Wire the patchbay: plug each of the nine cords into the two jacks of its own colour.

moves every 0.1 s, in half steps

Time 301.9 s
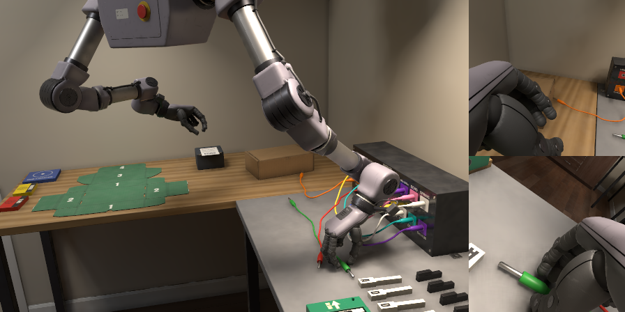C517 R559645484499600491402498481023t515528624i522566625m505566625r489540566l473537559e526544482 L463586619558575467433521429022t515472624i522435625m505434625r489460566l473462559e371540554

hold
Rt500501500i500499500m500499500
Rt500503500i500496500m500496500
hold
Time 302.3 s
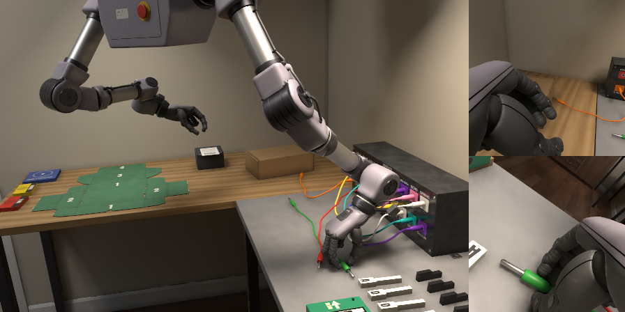C517 R560646484500600491402498481019t515530624i522563625m505564625r489540566l473537559e526545483 L463586619558575467433521429022t515472624i522435625m505434625r489460566l473462559e371540554

Rt500503500i500496500
Rt500504500i500496500m500496500
Ri500496500m500496501
Rt500504500i500496500
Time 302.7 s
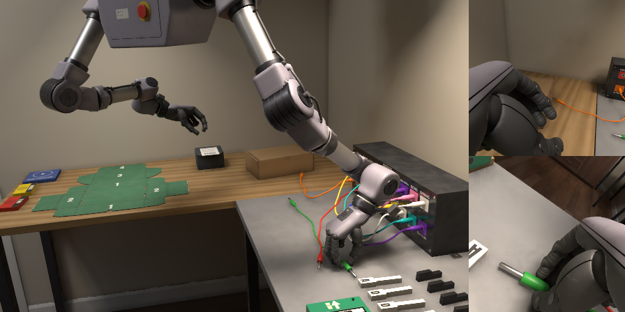C517 R560646484500600491402499481013t515531624i522559625m505559625r489540566l473537559e527545483 L463586619558575467433521429022t515472624i522435625m505434625r489460566l473462559e371540554

Rt500505500i500495500m500496501
Rt500503500i500497500m500496500
Rt500501500i500501500m500495500
Rm500495500
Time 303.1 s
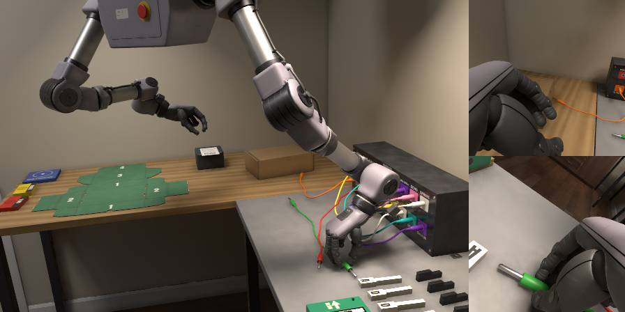C517 R560645484500600491402498481011t514531625i521558626m505556625r489540566l473537559e526544482 L463586618558575467433521429022t515472624i522435625m505434625r489460566l473462559e371540554

Rt502516495i499492497m500495497r500500499
Rt503530488i499485494m500490494r500500497l500500498
Rt505540481i498481492m500486491
Rt505537482r500500497l500500497
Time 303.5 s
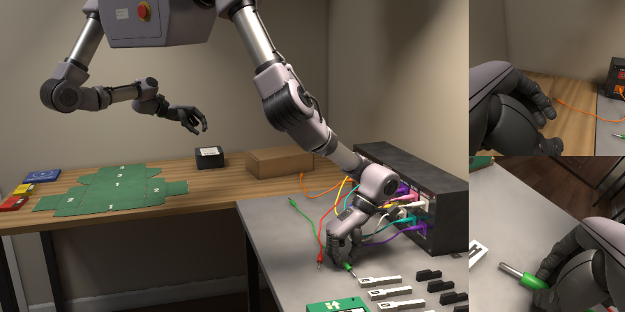C517 R560646484500600491402499481006t514534624i521556625m505555624r489540563l473537557e527545483 L463586619558575467433521429022t515472624i522435625m505434625r489460566l473462559e371540554

Rm500485492r500500497
Ri498481492l500500498
Rr500500497l500500498
hold
